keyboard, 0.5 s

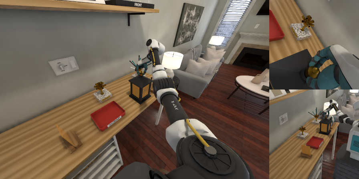R 56 364 670, 0 100 0, -97 0 24, 22, tips 15 28 124, 24 66 125, 6 65 125, -10 43 56, -22 42 51. Base. Head -37 38. Camera 625, 0 62 78, 100 0 0

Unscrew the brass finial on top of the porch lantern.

> d1 s1 e33 z9 thumb -1 -15 3 index 0 8 1 middle 0 8 2
